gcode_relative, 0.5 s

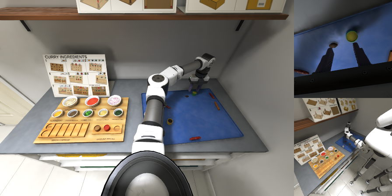R 806 -339 71, -2 1 -100, 3 -100 -1, 48. Base. Head 0 48. Camera 249 0 598, 67 0 -74, 0 -100 0

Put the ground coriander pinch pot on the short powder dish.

G91 G1 X8.4 Y-17.8 Z-1.7 A0.0 B0.1 C-1.0 S48.1
